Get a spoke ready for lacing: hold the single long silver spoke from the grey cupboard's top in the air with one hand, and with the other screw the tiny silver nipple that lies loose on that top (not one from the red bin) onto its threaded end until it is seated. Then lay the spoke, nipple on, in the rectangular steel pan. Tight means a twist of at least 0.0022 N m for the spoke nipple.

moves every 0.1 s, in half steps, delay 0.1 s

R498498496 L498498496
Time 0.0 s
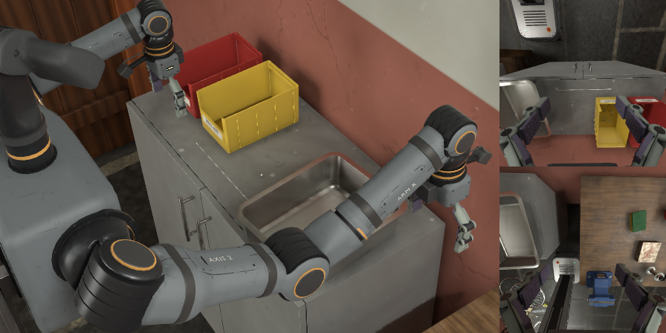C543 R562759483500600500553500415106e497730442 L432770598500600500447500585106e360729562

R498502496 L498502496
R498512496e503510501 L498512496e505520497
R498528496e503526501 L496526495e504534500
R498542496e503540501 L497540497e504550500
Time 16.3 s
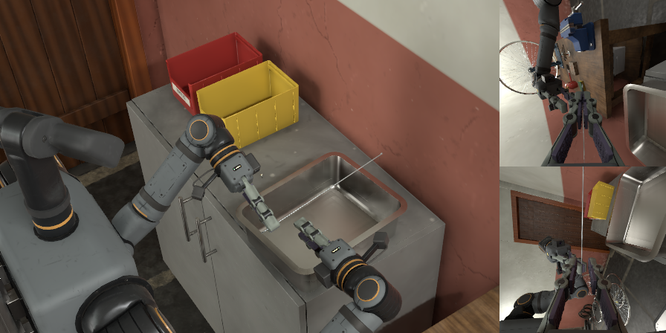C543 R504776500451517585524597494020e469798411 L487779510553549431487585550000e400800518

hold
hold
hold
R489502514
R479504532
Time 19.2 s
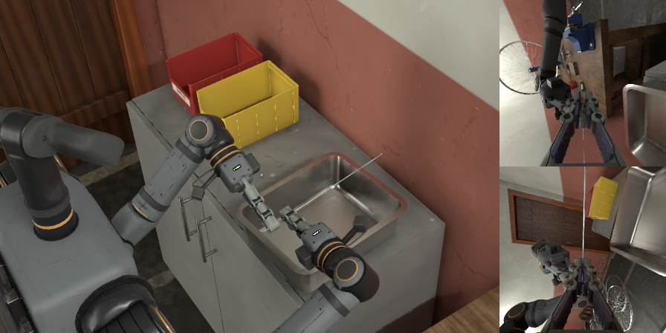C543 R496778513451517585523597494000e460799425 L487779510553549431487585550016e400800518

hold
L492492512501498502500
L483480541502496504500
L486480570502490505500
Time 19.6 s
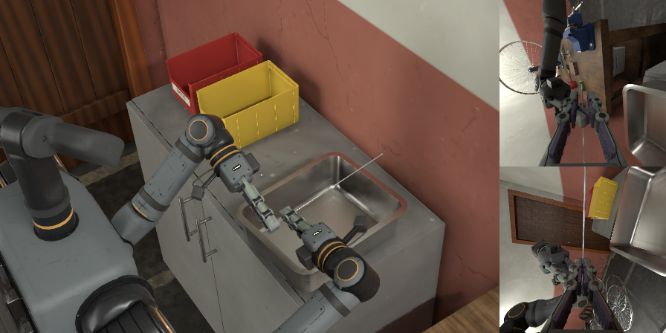C543 R496778513451517585523597494000e460799425 L487779511553549431486585550016e399800519

L503492589503482512500
R499498503 L525510598506474517500
R504500500498504501500 L543524603508468523500
R516502501494510505500 L549532607509464524500
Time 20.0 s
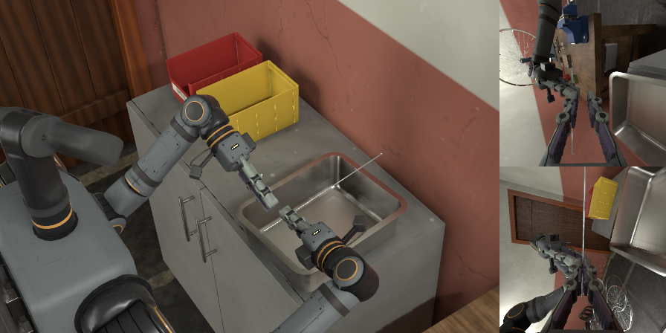C543 R496778513451517585523597494000e460799425 L487778526556555437475583550016e395794535

R527504505489520509500 L545538612510464526500
R538504511485528511500 L537540615511462528500
R546504514484534514500 L529544616512462530500
R554504513485538516500 L520546616512462532500
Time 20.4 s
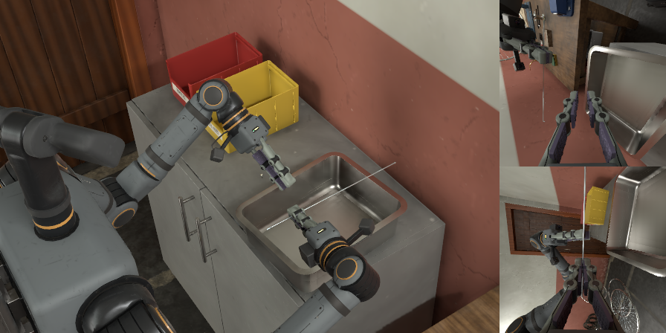C543 R501779515459521589517597485000e460799425 L495784547557567453451574546016e402789540

R557504509487540515500 L511550616512462532500
R560500506489540514500 L502554616511460534500
R560498501490542516500 L494558613512460536500
R563496498491542515500 L482560609513462538500
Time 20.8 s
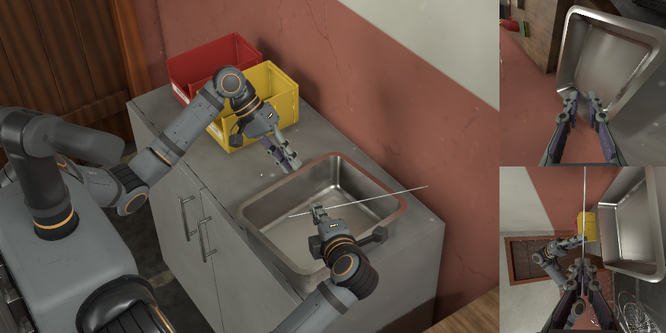C543 R512780517479526594503596474000e460799425 L498794570551581470427559535016e408783545

R564494495496544515500 L473562605514464540500
R565490492498544514500 L461564602515464542500
R565486488500544513500 L451566595514466544500
R565482483503544512500 L442566586514466544500
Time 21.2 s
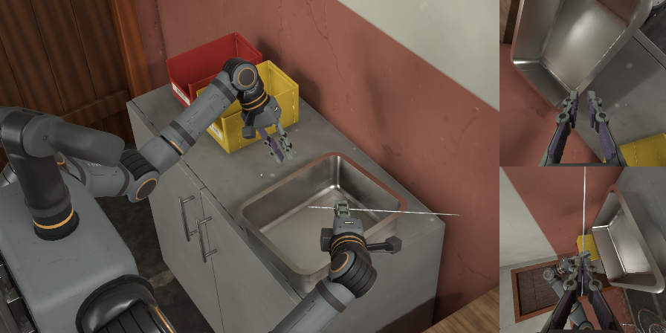C543 R525779517505529595483594472000e460799425 L492807592531594487407533517016e416775549

R566478481505544511500 L438566575514470544500
R564476477509544509500 L440568561514474540500
R563470473510544508500 L449572543511482533500
R548474476510536507500 L465562525507488521500
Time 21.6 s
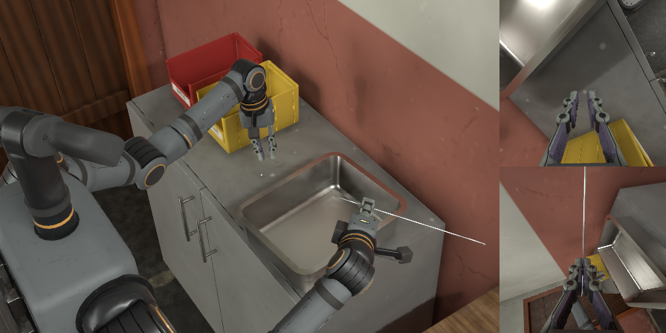C543 R538776514529528592470593481000e460799425 L481820607507600497400507500016e420770550

R528484485506522504500 L482536508
hold
L497500495503500501500
hold
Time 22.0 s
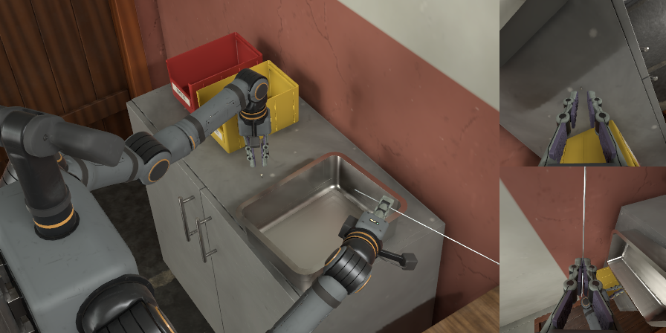C543 R543773512540525588465593489000e459799426 L478827609500600499400500497016e421769550

hold
R498502496 L501500497
R499512498e504514500 L499512498e507508501
R499524498e504526500 L498524496e504522500
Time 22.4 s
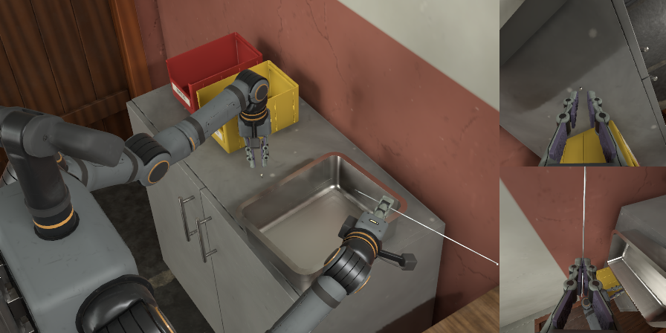C543 R543773512540525588466593489000e459800426 L478827609500600500400500497016e421769550

R499528498e504532500 L498528496e504530500
R499518498 L498516496
hold
hold
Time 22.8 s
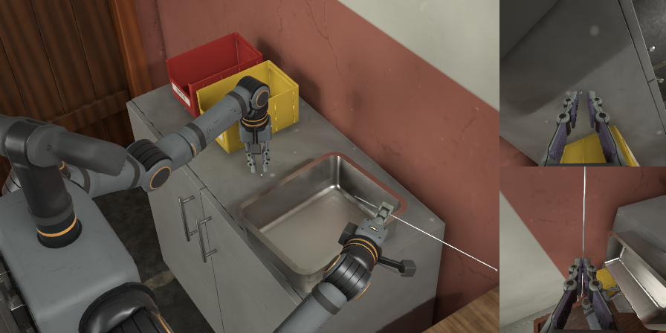C543 R543778512540525588465593489000e459804426 L479832609500600500400500497016e421774550

L502506499
R498498496 L505516502
L505522502
L503520501
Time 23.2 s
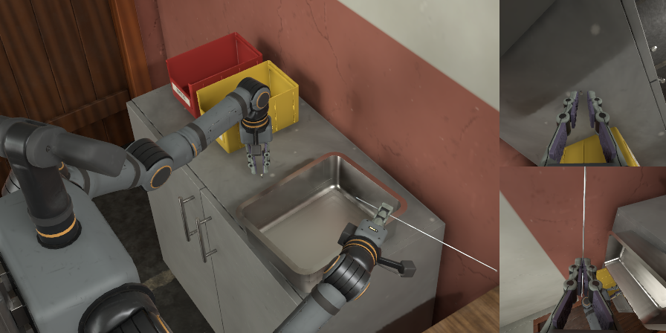C543 R543778512540525588466593489000e459804426 L479834609500600500400500497016e423772550

L499518498
L498516496
L497510497
hold
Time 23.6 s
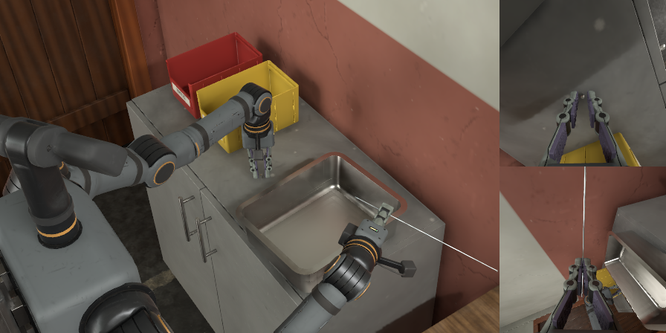C543 R543778512540525588466593489000e459804425 L480838610500600500400500497016e424771550

hold
L498496496
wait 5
L498494496
hold
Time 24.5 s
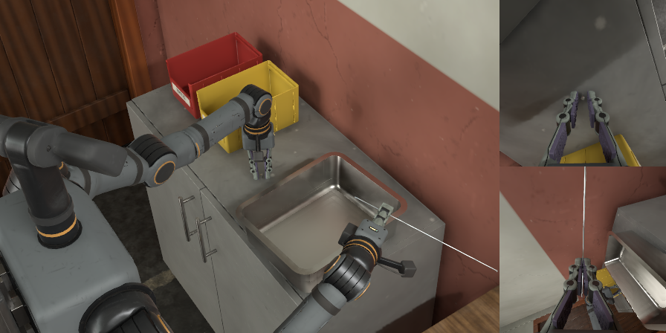C543 R543778512540525588466593489000e459804425 L480839610500600500400500497016e424770551

hold
hold
L496498495
L496500495500500500490
hold
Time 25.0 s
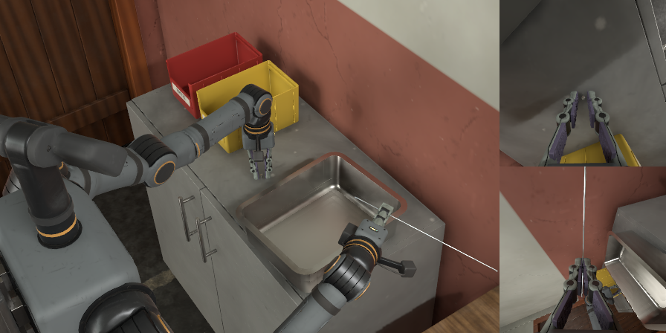C543 R543778512540525588466593489000e459804425 L480838610500600500400500497016e424770551

hold
hold
hold
hold
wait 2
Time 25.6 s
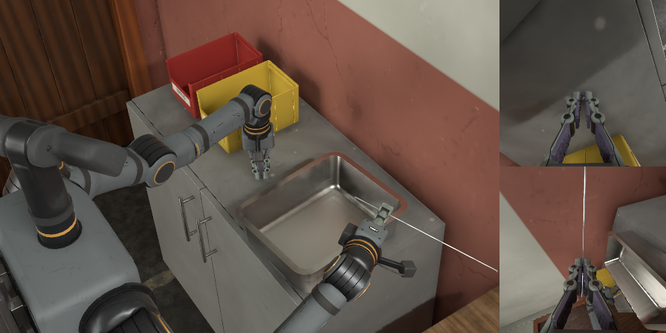C543 R543778512540525588466593489000e459804425 L480839610500600500400500497006e424771550

L498468496
L504438494501498497500
L517414488501490493500
L530410475499482487500
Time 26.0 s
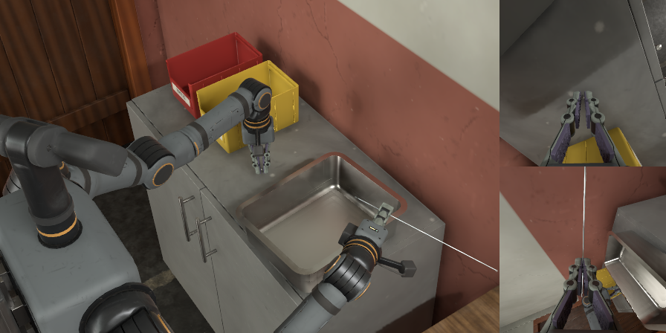C543 R543778512540525588466593489000e459804425 L481830609502600500400502495006e423773550

L553408462494470478500
L567412449491462471500
L576414441488456468500
L576416435484456465500
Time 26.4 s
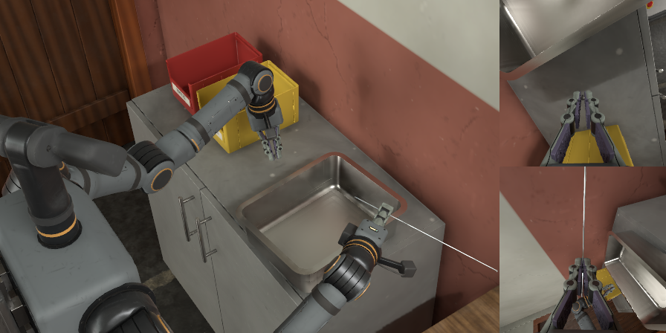C543 R543778512540525588466593489000e459804425 L492814602518598499405517473006e423775549

L573416429480456465500
L570416422475456465500
L565418417469456466500
L561420413464458466500
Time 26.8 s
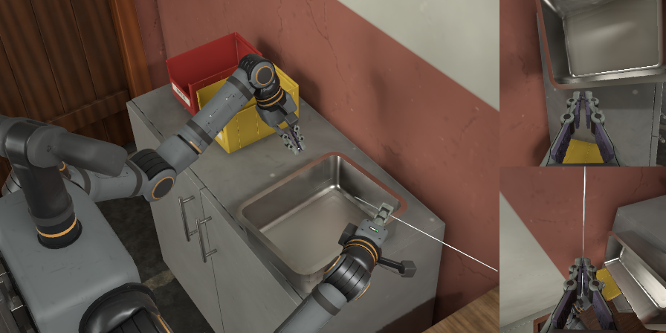C543 R543778512540525588466593489000e459804425 L504800590537593495420530448006e423777546

L556424406458460466500
L550428402453460469500
L543432397446462470500
L534436392443464471500
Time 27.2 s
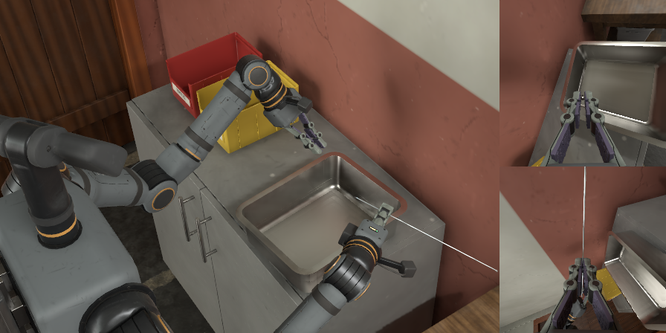C543 R543778512540525588466593489000e459804425 L515785571560578484447525419006e423782541

L524444390439468473500
L515450390436472475500
L505458390433476478500
L497462392430480482500
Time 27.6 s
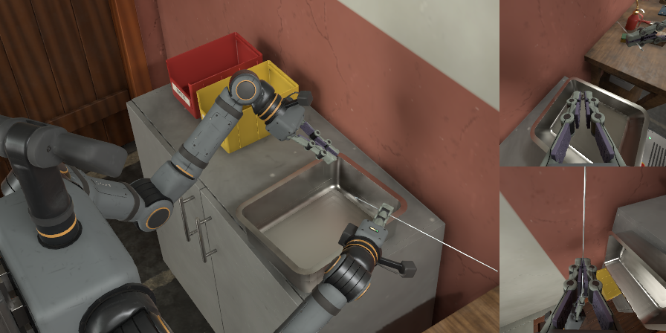C543 R543778511540525588466593489000e459804425 L519777554575561473464502407006e421788535

L486466392429484484500
L479470397430488486500
L478476409436492490500
L486484421448496491500
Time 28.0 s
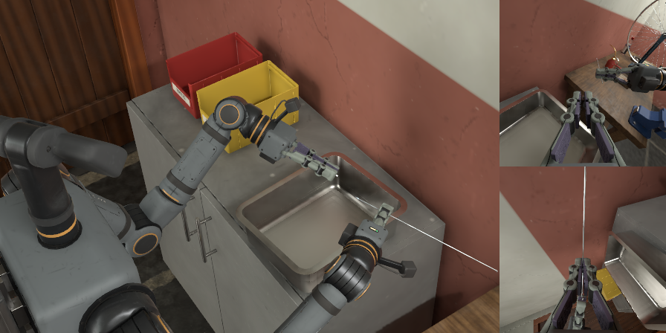C543 R543778511540525588466593489000e459804425 L516771533584536459473461412006e412799523

L501494440464500494500
L518502457479500498500
L531506471
L533508476497500499500
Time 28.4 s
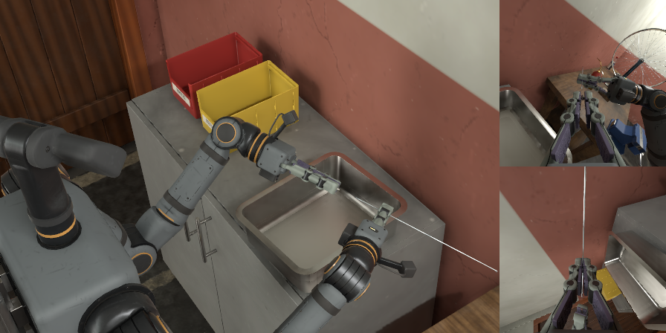C543 R543778511540525588466593489000e459804426 L518770525585526454473447419006e412801516

L524504485
hold
L499498498
hold
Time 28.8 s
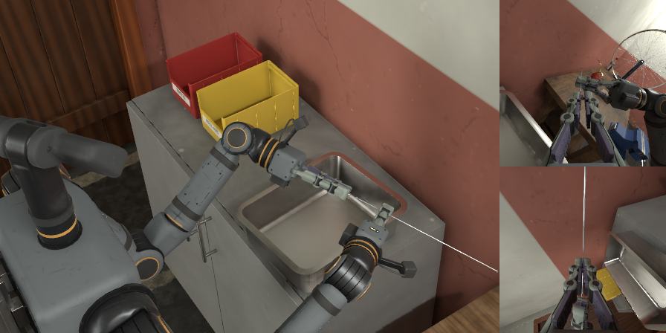C543 R543778511540525588465593489000e459804426 L522771522585526454473447420006e416800511

hold
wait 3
L498500501
hold
hold
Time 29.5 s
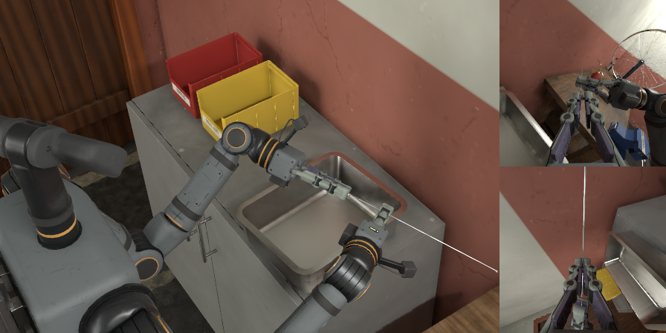C543 R543778511540525588466593489000e459804425 L522772523585526454473447420006e416800511

hold
L500498500
L504500498
L505500497
L505502497
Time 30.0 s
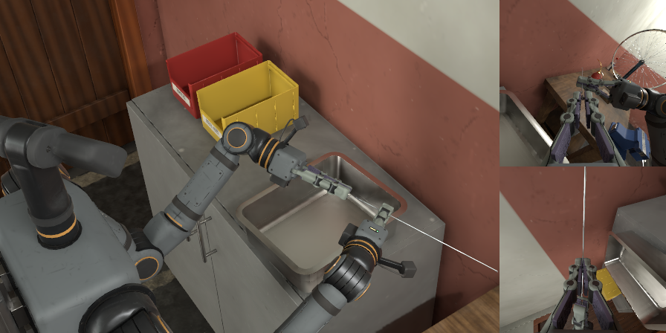C543 R543778511540525588466593489000e459804426 L523772523585526454473447420006e416800511

hold
hold
hold
L499498498
L503498497
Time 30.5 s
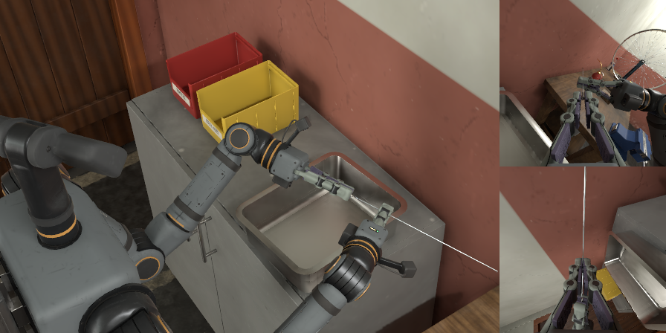C543 R543778511540525588466593489000e459804426 L524772523585526454473447420006e417800511

L505500496
L506500495
L505500496
L504500494
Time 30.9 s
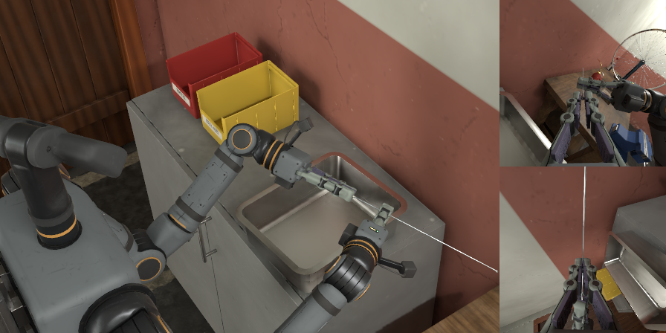C543 R543778511540525588466593489000e459804426 L525773522585526454473447420006e418800510

hold
hold
L499498498
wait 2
L499498498538512478500
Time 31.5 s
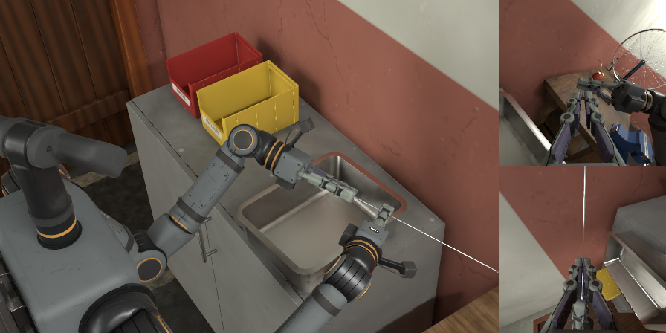C543 R543778511540525588466593489000e459804425 L525773522585526454473447420006e418800510

L499498498579524457500
L499498498606532443500
L499498498609534439500
L499498498610534438500
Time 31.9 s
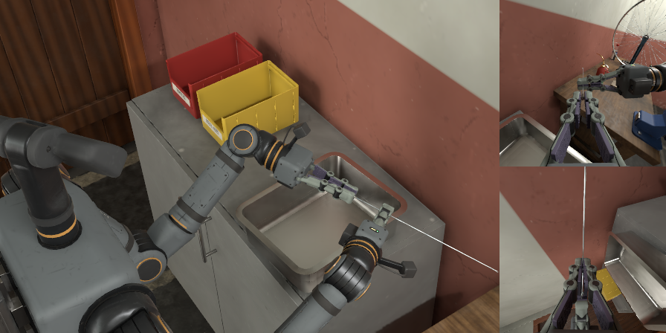C543 R543778511540525588466593489000e459804426 L525773522585526454453499412006e418800510

L499498498610534438500
L499498498611534440500
L499498498611534440500
L499498498610534438500
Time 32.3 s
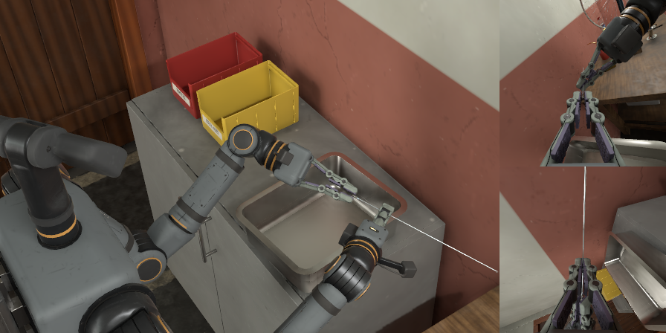C543 R543778511540525588465593489000e459804426 L525773522585526454449564443006e418800510

L499498498609534439500
L499498498609534439500
L499498498610534438500
L499498498610534438500
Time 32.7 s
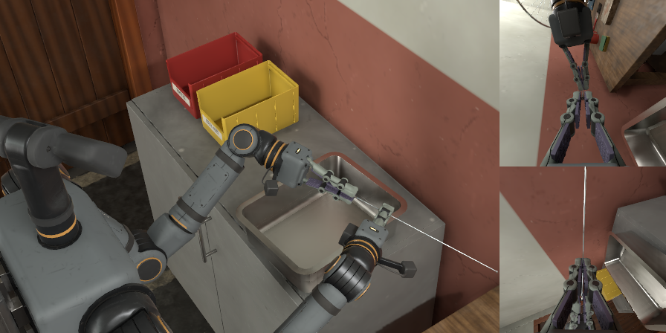C543 R543778511540525588465593489000e459804426 L525773522585526454482596521006e418800510

L499498498610532438500
L501498497610532438500
L501498497610534438500
L499498498609534441500
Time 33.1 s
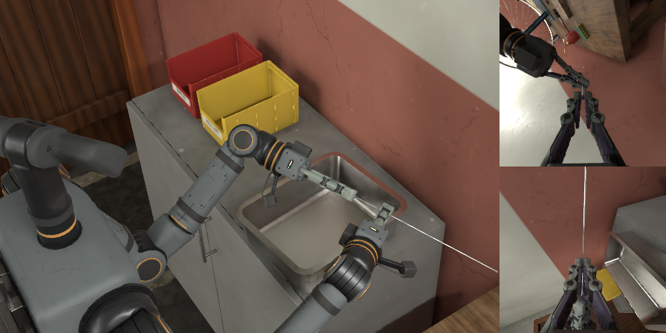C543 R543778511540525588465593489000e459804426 L525773522585526454520565574006e418800509

L499498498609534439500
L499498498610532438500
L499498498610534438500
L499498498610534438500
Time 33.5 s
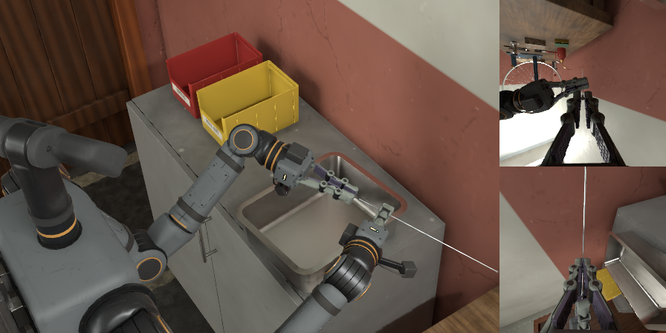C543 R543778511540525588465593489000e459804425 L525773522585526454550490586006e418800510

L501498497609534439500
L499498498609532439500
L499498498609532439500
L499498498610534438500
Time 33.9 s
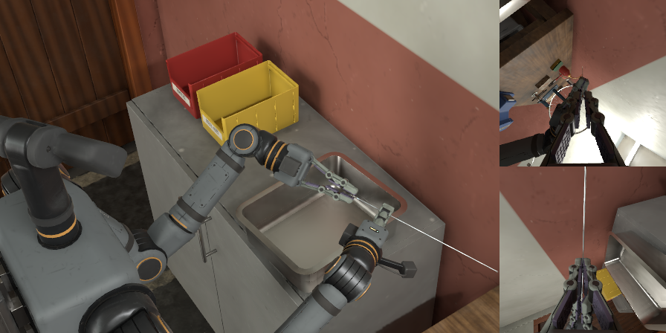C543 R543778511540525588465593489000e459804425 L525773522585526454544416533006e418800510

L499498498610534438500
L499498498610534438500
L499498498603530442500
L498498496570520461500
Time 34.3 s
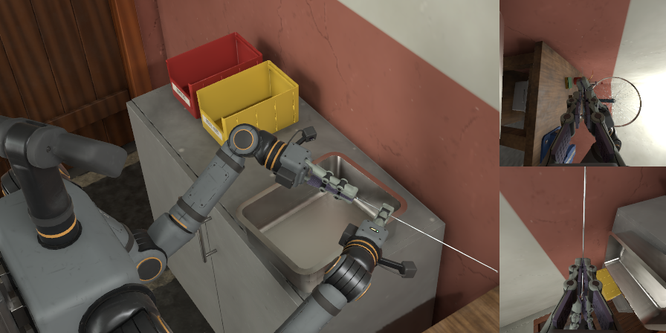C543 R543778511540525588466593489000e459804425 L525773522585526454507408461006e418800510

hold
hold
L499498498500502500500
hold
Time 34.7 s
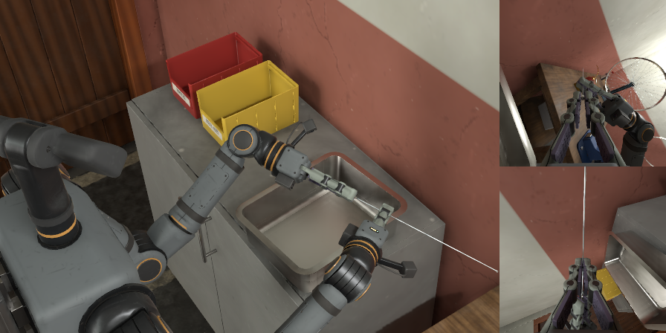C543 R543778511540525588466593489000e459804425 L525773522585526454493420441006e418800509

hold
L497498499
hold
L496496500
L494496501
hold
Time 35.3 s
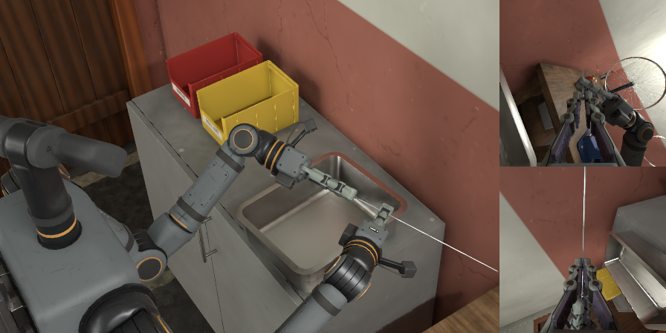C543 R543778511540525588465593489000e459804425 L525773522585526454493419441006e418800510

hold
hold
L496498500500500500507
hold
hold
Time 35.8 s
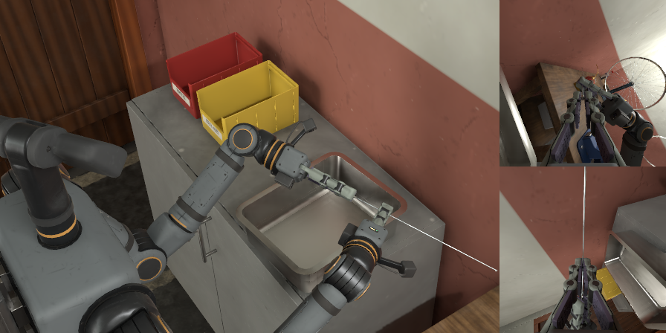C543 R543778511540525588466593489000e459804426 L525773522585526454493419441007e418800510

hold
L497498499479492512500
L499498498440482532500
L499498498409472551500
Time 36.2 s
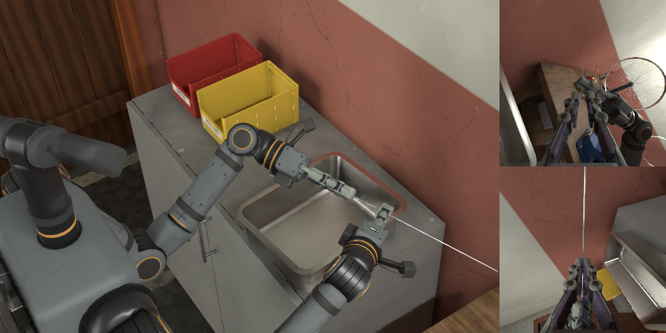C543 R543778511540525588466593489000e459804425 L525773522585526454495417444013e418800510

L499498498393468560500
L497498499390466562500
L497498499390466562500
L497498499390466562500
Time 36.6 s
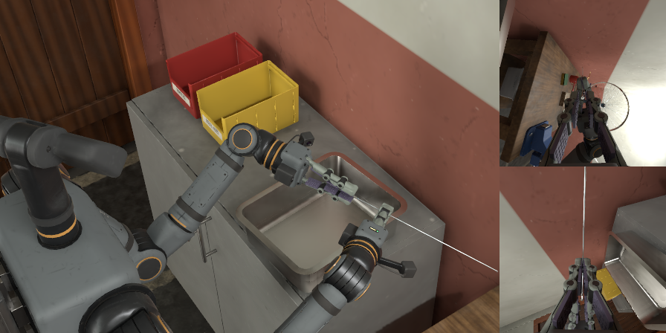C543 R543778511540525588466593489000e459804425 L525773522585526454532406506013e418800510

L499498498390466562500
L499498498390466562500
L499498498390466562500
L497498499390466562500
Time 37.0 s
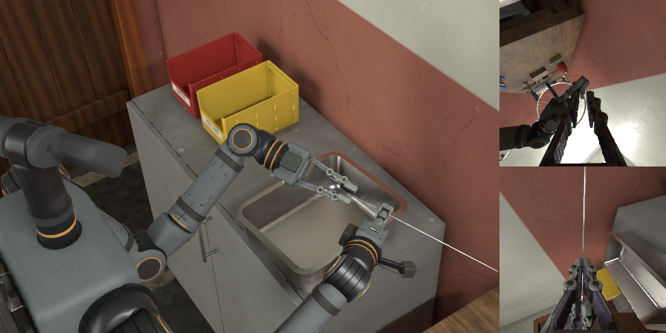C543 R543778511540525588466593489000e459804425 L525773522585526454553462576013e418800510

L497498499390466562500
L497498499389466560500
L497498499389466560500
L499498498390466562500
